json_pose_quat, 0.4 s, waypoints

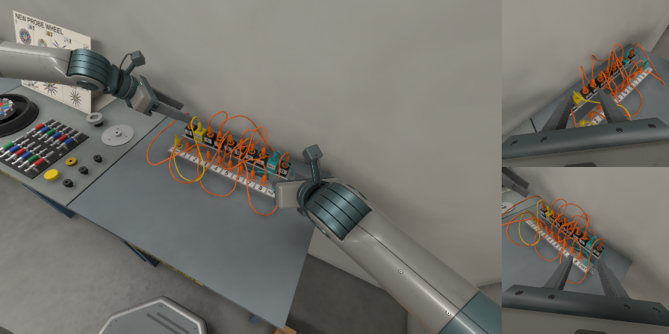R 621 -224 205, 60 39 -70, 55 -83 0, 60. L 705 157 205, 59 -40 -70, -56 -83 0, 60. Base. Camera 263 -250 682, 58 20 -79, 42 -90 8
{"right": {"position": [0.621, -0.224, 0.205], "rotation": [0.111, -0.882, -0.267, -0.373], "gripper": 0.060}, "left": {"position": [0.705, 0.157, 0.205], "rotation": [0.112, 0.881, -0.270, 0.371], "gripper": 0.060}, "base": [0.000, 0.000, 0.000]}

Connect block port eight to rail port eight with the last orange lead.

{"right": {"position": [0.619, -0.226, 0.204], "rotation": [0.112, -0.882, -0.267, -0.371]}, "left": {"position": [0.704, 0.162, 0.205], "rotation": [0.112, 0.882, -0.270, 0.369]}}
